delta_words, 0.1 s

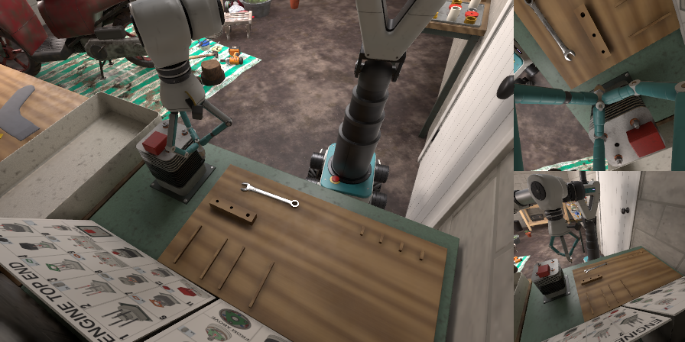R -167 483 455, 0 100 -1, -100 0 -2, 6, tips 0 -8 166, 9 5 166, -9 5 167. Base. Camera 662, -6 78 62, 100 7 0

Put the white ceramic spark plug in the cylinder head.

R left 45 up 30 away 42 tipaway 0 close 6t500506497i493496496m507496496 B500500500
